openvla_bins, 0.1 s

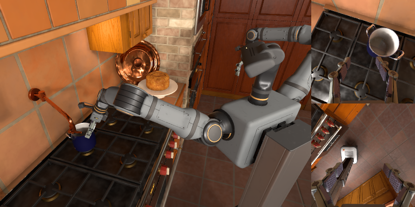R 530 -179 1193, 0 84 54, 89 -24 38, 106. L -341 138 1033, -48 75 46, -4 -54 84, 72. Camera 900, 0 -84 -54

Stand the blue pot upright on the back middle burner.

128 128 128 128 128 128 255 129 127 127 128 128 128 202
